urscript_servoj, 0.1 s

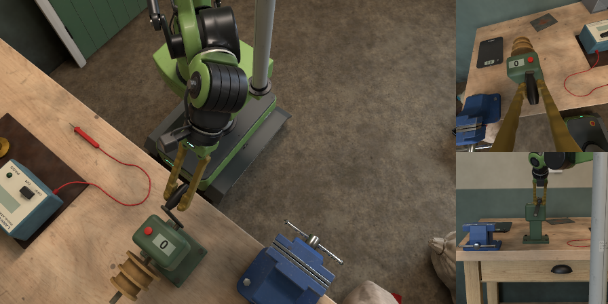R joints -50 -7 101 -31 66 57, 515 380 1064, 61 2 -79, 1 -100 -2, 20. Torso joints 40. Camera 595 602 1751, -30 -27 -92, -63 78 -3
servoj([-0.8787, -0.1301, 1.7702, -0.5334, 1.1476, 0.9895])
rq_move(202)
set_torso([0.040])

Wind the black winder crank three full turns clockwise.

servoj([-0.8285, -0.1729, 1.8293, -0.5265, 1.1322, 0.9401])
rq_move(255)
